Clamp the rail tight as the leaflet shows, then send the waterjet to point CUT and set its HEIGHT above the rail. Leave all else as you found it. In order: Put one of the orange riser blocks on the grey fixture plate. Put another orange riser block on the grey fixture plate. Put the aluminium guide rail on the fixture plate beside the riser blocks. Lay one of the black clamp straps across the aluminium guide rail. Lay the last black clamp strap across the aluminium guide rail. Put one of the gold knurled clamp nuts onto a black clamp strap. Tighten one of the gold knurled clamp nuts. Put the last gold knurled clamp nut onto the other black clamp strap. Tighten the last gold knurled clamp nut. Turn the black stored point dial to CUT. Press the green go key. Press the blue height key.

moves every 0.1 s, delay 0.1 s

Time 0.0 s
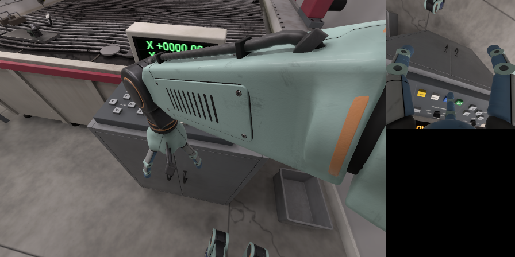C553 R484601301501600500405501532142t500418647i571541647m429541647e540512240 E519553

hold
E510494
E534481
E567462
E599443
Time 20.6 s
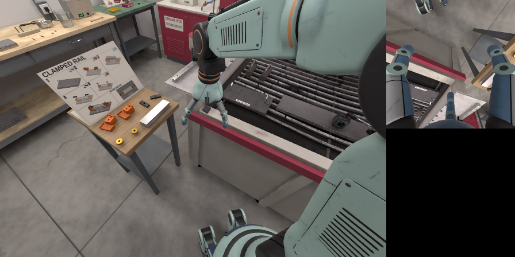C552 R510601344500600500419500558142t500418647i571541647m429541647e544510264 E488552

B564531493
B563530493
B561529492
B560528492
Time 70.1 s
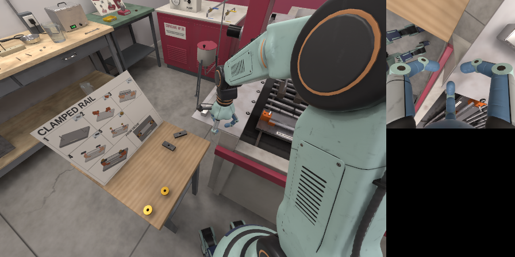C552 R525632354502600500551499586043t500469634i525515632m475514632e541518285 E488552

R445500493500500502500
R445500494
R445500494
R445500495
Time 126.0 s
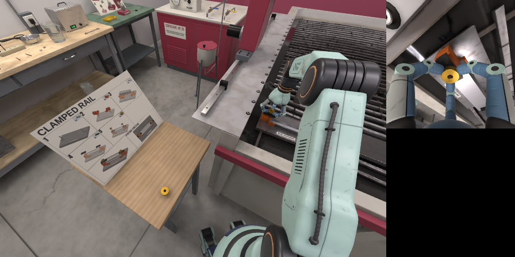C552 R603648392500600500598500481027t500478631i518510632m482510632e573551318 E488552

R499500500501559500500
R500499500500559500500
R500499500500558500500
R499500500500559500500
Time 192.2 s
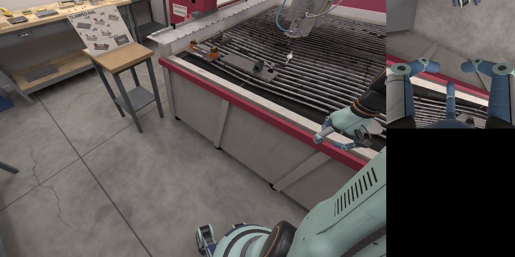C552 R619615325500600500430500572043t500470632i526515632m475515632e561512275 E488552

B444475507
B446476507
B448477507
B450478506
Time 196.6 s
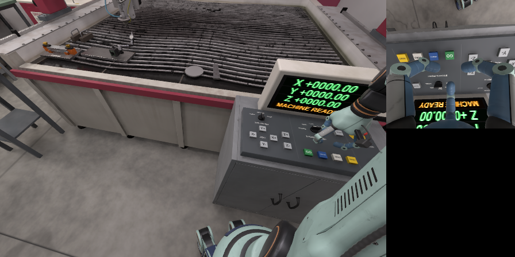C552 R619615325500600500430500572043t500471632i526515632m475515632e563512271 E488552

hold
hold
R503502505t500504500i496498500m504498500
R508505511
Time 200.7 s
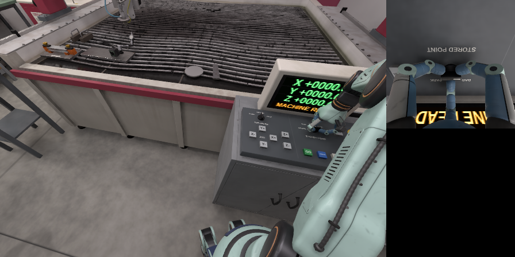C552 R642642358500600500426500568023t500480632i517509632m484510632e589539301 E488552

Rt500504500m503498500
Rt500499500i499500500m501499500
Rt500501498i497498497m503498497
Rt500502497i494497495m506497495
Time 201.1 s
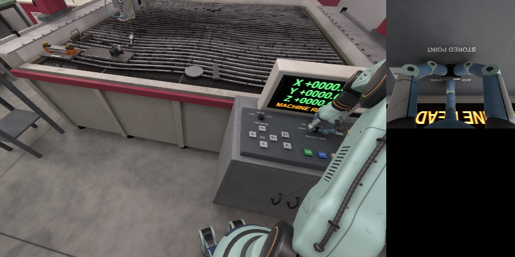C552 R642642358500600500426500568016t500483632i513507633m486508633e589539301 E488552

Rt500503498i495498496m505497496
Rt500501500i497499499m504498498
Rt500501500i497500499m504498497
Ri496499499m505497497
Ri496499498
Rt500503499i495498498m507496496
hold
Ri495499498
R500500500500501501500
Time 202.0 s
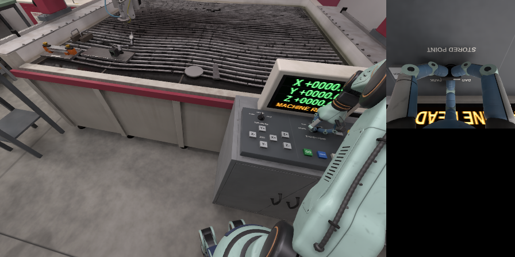C552 R642642358500600500426500568011t500486631i511504631m488507632e589539301 E488552

R500500500500507501500
R499500500500515500500i496501498
R499500500500524500500
R499500500500531500500
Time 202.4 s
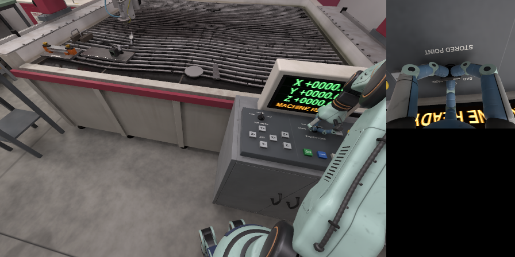C552 R642642358500600500435500576010t500487630i511503631m488507632e589539301 E488552

R499500501500535500500i496502499m505496497
R499500501500536500500t500499501i497502500m504497498
R499500501500535500500i497502499
R499500501500534500500m505497497
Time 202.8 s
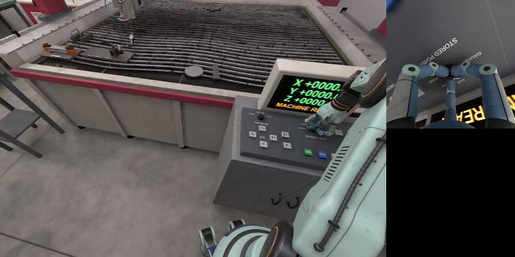C552 R642642358500600500486500599010t500487630i511503631m488508632e589539301 E488552

R499500501500534500500
R499500502500535500500t500501500i497501499
R499500502500535501500t500499500i498503500m503497498
R500500502500534501500t500499501i502505502m500499500
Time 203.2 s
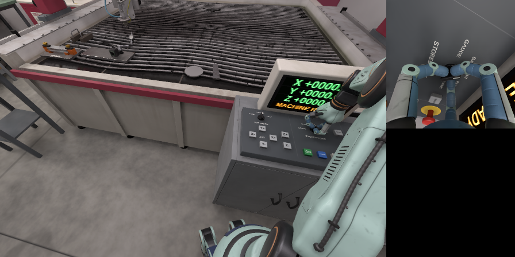C552 R641642359500600500537500593010t500487631i511502631m488508632e588539301 E488552

R500500501500528500500t500499502i502506503
R500500501500520500500i502506503
R500500501500510500500i501505502
R500501500500503500500m502499500
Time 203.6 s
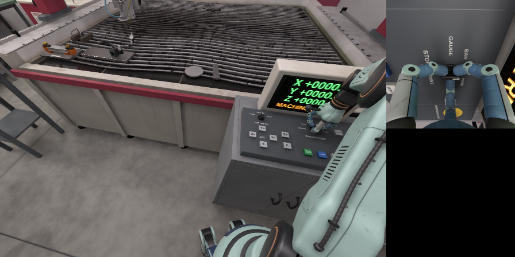C552 R641642359500600500568500573014t500486633i513507633m486507633e589539302 E488552

Ri500502500
Rm503499499
Rt500494500i505504499m497502499
Rt500490501i508505499m494504499
Rt500490500i508505499m493505499
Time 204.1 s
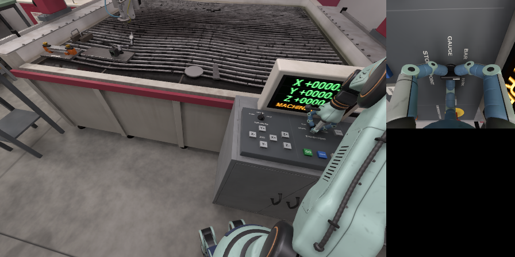C552 R641642359500600500569500572015t500485633i514509633m486507633e589539302 E488552

Rt500496500i504502500m496503500
Rt500500499i500499500
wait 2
Rt500501500
hold
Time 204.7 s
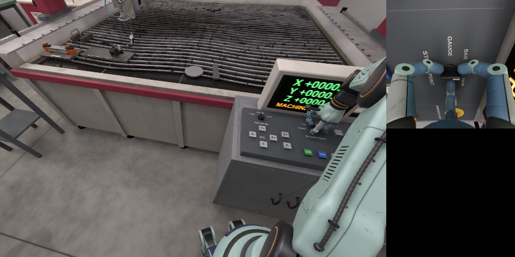C552 R641642359500600500569500573030t500477633i520512632m481512632e589539302 E488552

hold
R500492500t500505500i496497500m504497500
R499484499
R494479491
R488479481t500504500i496498500m504498500
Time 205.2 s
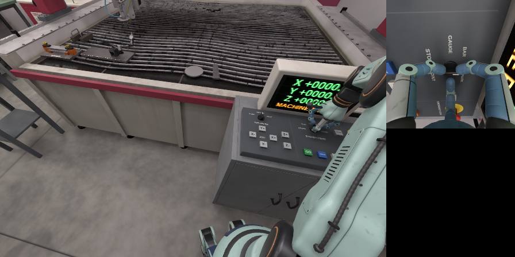C552 R641637358500600500569500573021t500482633i516509632m484509632e588538300 E488552

R480486469i496498500m504498500
R474497461t500500499i498499499m502499499
R471502458t500503498i495497497m505497497
R472503458t500501499i498499499m502499499
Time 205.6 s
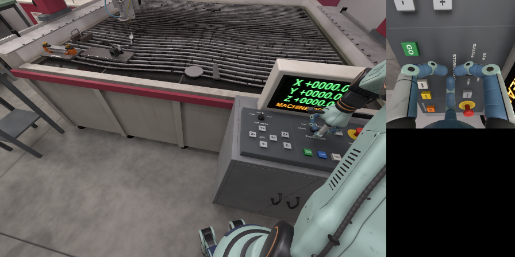C552 R631633344500600501569500573015t500484632i513507632m487507632e580527292 E488552

R474506461t500504499i496498498m504498498
R477510466t500505497i494497496m506497496
R486516479t500500501i500500501m500500501
R495519492t500498502i503502503m497502503
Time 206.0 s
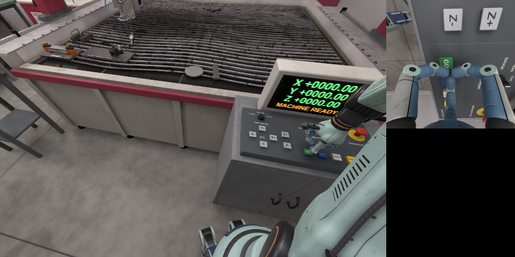C552 R621636329500600501569499573004t500489630i508505629m492505629e572519282 E488552

R499517499
R500512501
R500506500
R500501500
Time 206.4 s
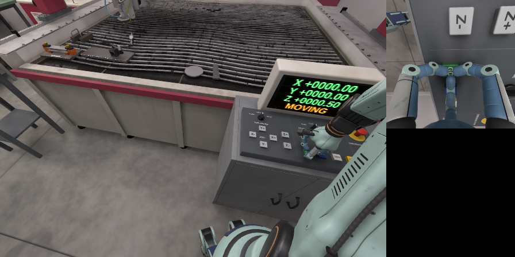C552 R620643328500600500569500573011t500487632i511507632m489507632e574520284 E488552

R500496500
R501489500m499500501
R506482499t500499501i501500501
R514479497i501500500
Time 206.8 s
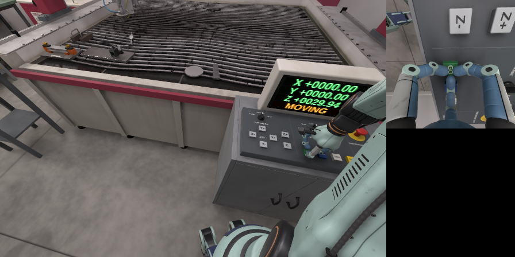C552 R621639328500600500569500573012t500486632i512507633m488507633e573519283 E488552

R523485495
R529493494
R525498495
R516500496
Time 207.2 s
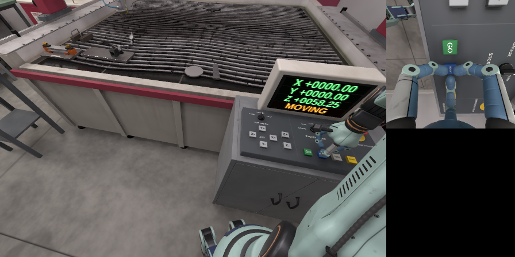C552 R629634326499600500569500573013t500486633i512507633m488507633e575519281 E488552

R507500498
R502500499
hold
hold
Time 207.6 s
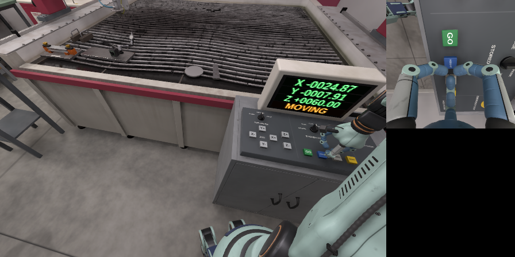C552 R634634325500600500569500573013t500486633i512507633m488507633e578520282 E488552

hold
hold
hold
hold
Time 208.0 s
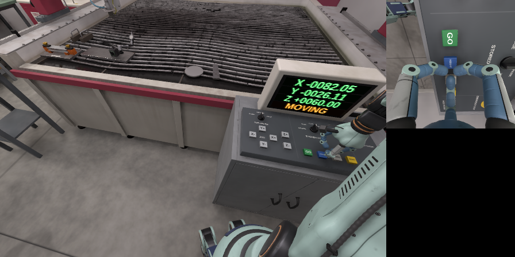C552 R634634325500600500569500573013t500486633i512507633m488507633e578520281 E488552

hold
hold
hold
hold
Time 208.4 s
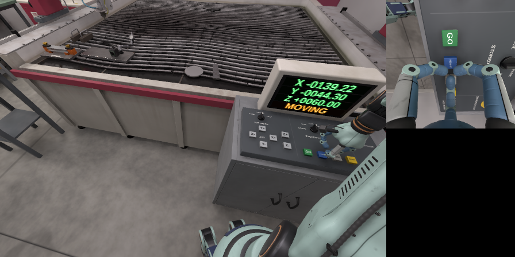C552 R634634325500600500569500573013t500486633i512507633m488507633e578520281 E488552

hold
hold
hold
hold
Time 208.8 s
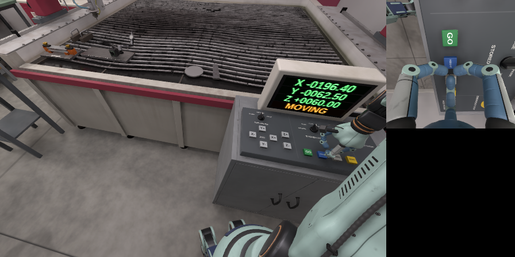C552 R634634325500600500569500573013t500486633i512507633m488507633e578520281 E488552

hold
hold
hold
hold
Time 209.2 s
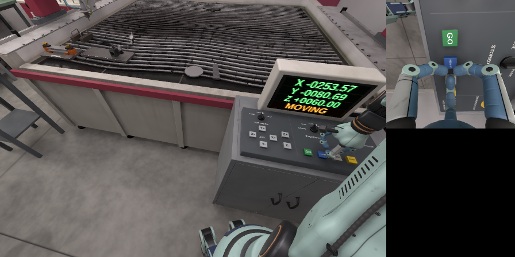C552 R634634325500600500569500573013t500486633i512507633m488507633e578520281 E488552

hold
hold
hold
hold
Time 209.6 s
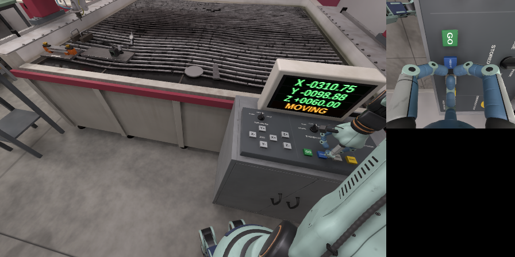C552 R634634325500600500569500573013t500486633i512507633m488507633e578520281 E488552

hold
hold
hold
hold
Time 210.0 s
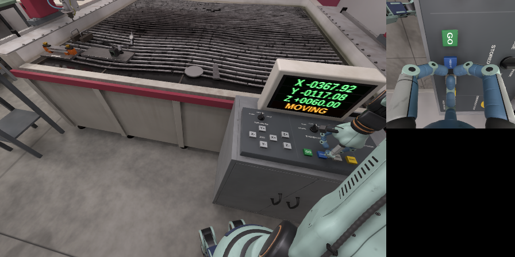C552 R634634325500600500569500573013t500486633i512507633m488507633e578520281 E488552

hold
hold
hold
hold
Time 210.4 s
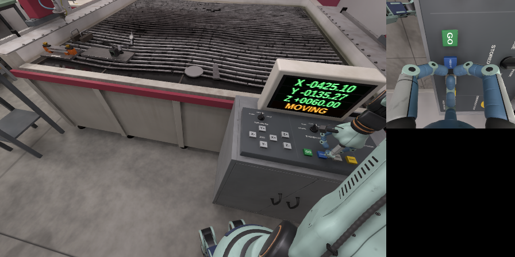C552 R634634325500600500569500573013t500486633i512507633m488507633e578520281 E488552

hold
hold
hold
hold
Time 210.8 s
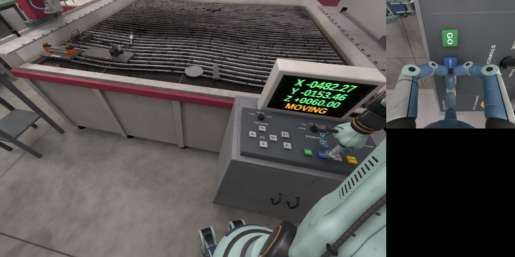C552 R634634325500600500569500573013t500486633i512507633m488507633e578520281 E488552

hold
hold
hold
hold
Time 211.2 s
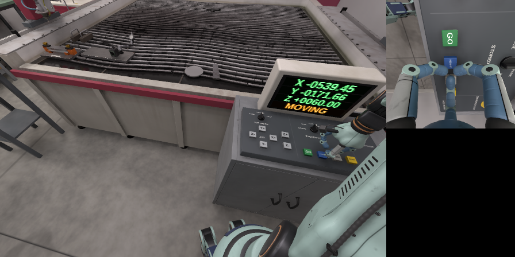C552 R634634325500600500569500573013t500486633i512507633m488507633e578520281 E488552

hold
hold
hold
hold
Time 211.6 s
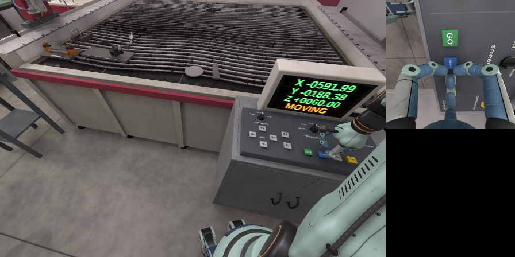C552 R634634325500600500569500573013t500486633i512507633m488507633e578520281 E488552

hold
hold
hold
R500506500
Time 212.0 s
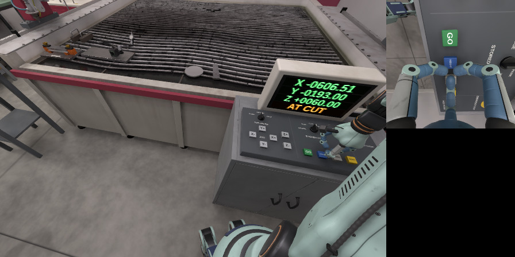C552 R634634325500600500569500573013t500486633i512507633m488507633e578520281 E488552

R500512500
R500516500
R500517500
R500514500
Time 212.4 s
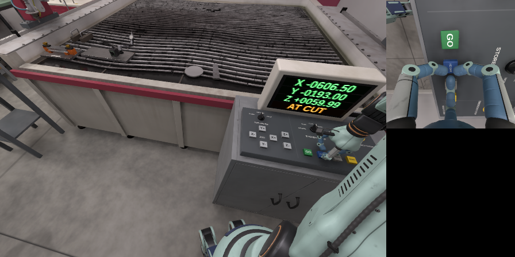C552 R634638325500600500569500573013t500486633i512507633m488507633e579521283 E488552

R500510500
hold
hold
R500496500
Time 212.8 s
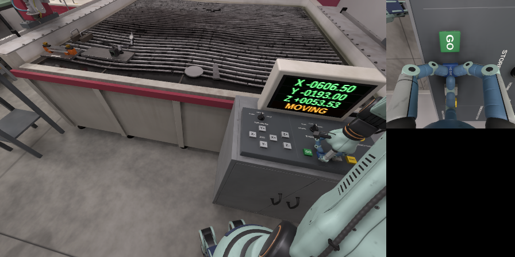C552 R634643325500600500569500573012t500486633i512507632m488507633e581523285 E488552

R500490500
R500481500
R500474500
R500477500
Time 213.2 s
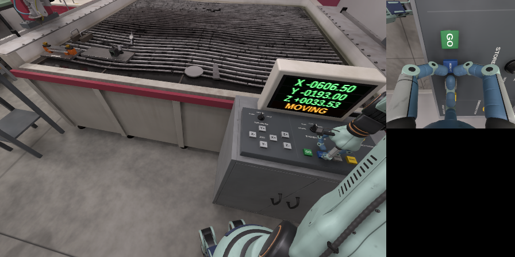C552 R634637325500600500569500573013t500486633i512507632m488507633e579521283 E488552

R500486500
R500493501
hold
R500500500
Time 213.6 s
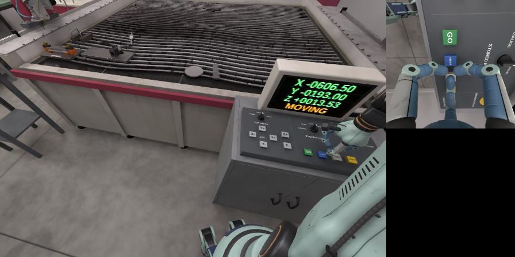C552 R634631325500600500569500573013t500486633i512507632m488507633e577519280 E488552

hold
hold
hold
hold
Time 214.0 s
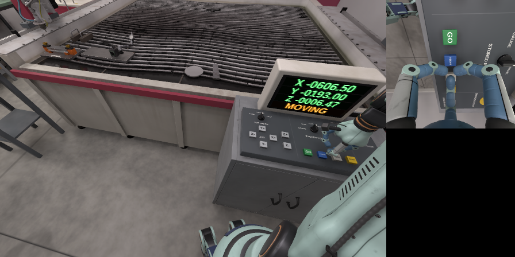C552 R634631325500600500569500573013t500486633i512507632m488507633e577519280 E488552

hold
R499495496t500488500i510506500m490506500
R498489490t500483500i515509500m485509500
R496481481
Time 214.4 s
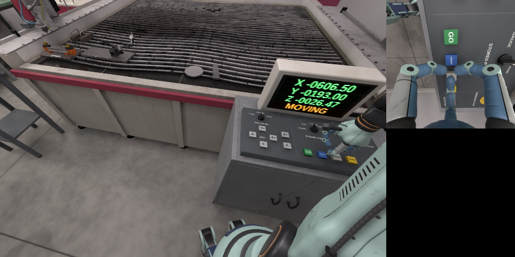C552 R633630324500600500569500573022t500480633i516509632m484509633e576519280 E488552

R494475474t500492500
R494472472
R494473473
R496479480
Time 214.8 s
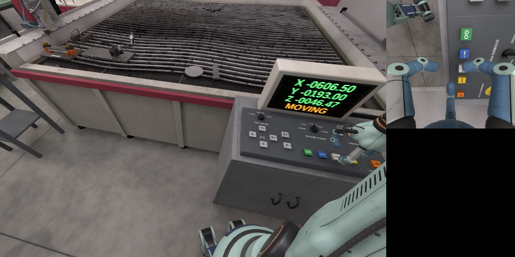C552 R631619313500600501569499573047t500468633i527516632m473516633e569513271 E488552

R497486487t500500499
R499494494
R500498498
hold
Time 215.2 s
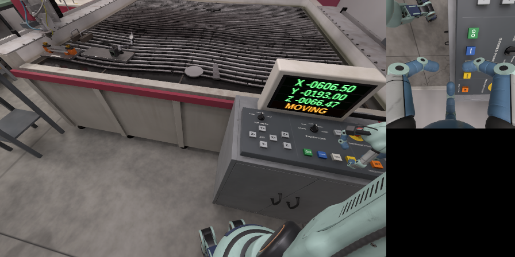C552 R630613308500600500569500573047t500468632i527516633m473516633e564511266 E488552

hold
hold
hold
hold
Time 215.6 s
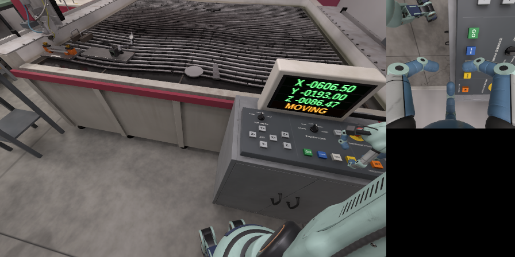C552 R630613308500600500569500573047t500468632i527516633m473516633e564511266 E488552

hold
hold
hold
hold
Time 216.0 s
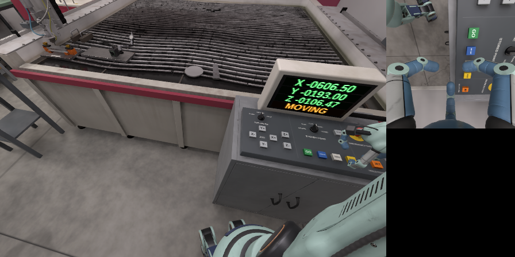C552 R630613308500600500569500573047t500468632i527516633m473516633e564511266 E488552

hold
hold
hold
hold
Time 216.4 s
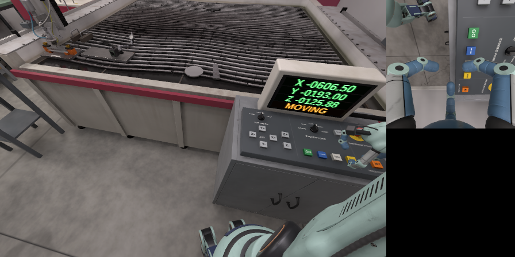C552 R630613308500600500569500573047t500468632i527516633m473516633e564511266 E488552

hold
hold
hold
hold
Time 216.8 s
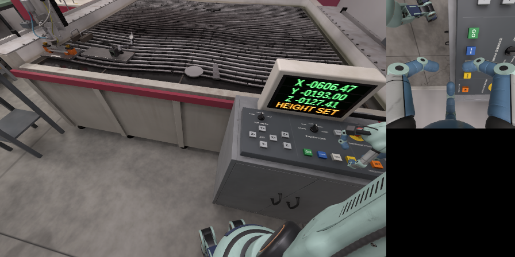C552 R630613308500600500569500573047t500468632i527516633m473516633e564511266 E488552

hold
hold
hold
hold
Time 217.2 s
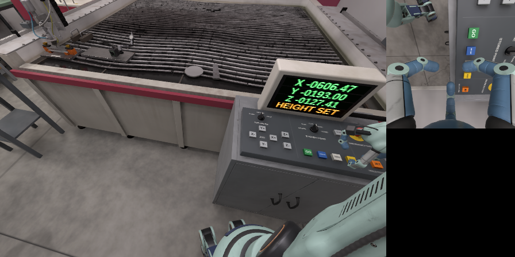C552 R630613308500600500569500573047t500468632i527516633m473516633e564511266 E488552

done
